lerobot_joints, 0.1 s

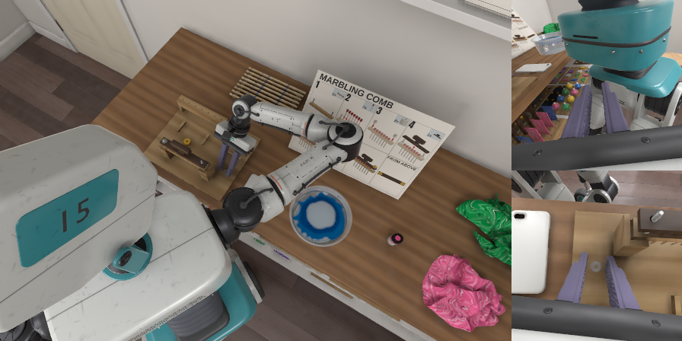R joints 96 88 -109 121 -66 75 -87, 283 -288 32, -20 46 -87, 92 39 -1, 29. L joints 78 57 -106 105 -25 79 69, 234 114 94, -70 -67 -25, -69 72 1, 17. Torso joints 297. Base. Camera -125 -171 993, 34 -20 -92, -51 -86 0
{"right_j1.pos": 95.5, "right_j2.pos": 88.3, "right_j3.pos": -108.8, "right_j4.pos": 121.0, "right_j5.pos": -66.3, "right_j6.pos": 75.3, "right_j7.pos": -86.7, "right_grip.pos": 23, "left_j1.pos": 78.4, "left_j2.pos": 57.2, "left_j3.pos": -105.8, "left_j4.pos": 105.3, "left_j5.pos": -25.2, "left_j6.pos": 79.5, "left_j7.pos": 69.5, "left_grip.pos": 14, "t1.pos": 297.5, "forward.pos": 0.0, "left.pos": 0.0, "turn_left.pos": 0.0}

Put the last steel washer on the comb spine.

{"right_j1.pos": 94.6, "right_j2.pos": 88.0, "right_j3.pos": -109.3, "right_j4.pos": 121.1, "right_j5.pos": -67.1, "right_j6.pos": 73.8, "right_j7.pos": -86.8, "right_grip.pos": 23, "left_j1.pos": 78.4, "left_j2.pos": 57.2, "left_j3.pos": -105.8, "left_j4.pos": 105.3, "left_j5.pos": -25.2, "left_j6.pos": 79.5, "left_j7.pos": 69.4, "left_grip.pos": 14, "t1.pos": 297.5, "forward.pos": 0.0, "left.pos": 0.0, "turn_left.pos": 0.0}
